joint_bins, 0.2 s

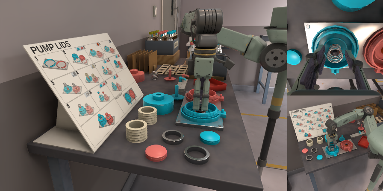R joints 38 106 -75 126 111 -92 105, 549 173 58, 0 0 -100, -26 -96 0, 48. Torso joints 571. Base. Camera 712 797 315, 4 -94 -35, -100 -3 -2

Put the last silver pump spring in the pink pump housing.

129 132 133 126 134 126 126 102 128 128 128 128
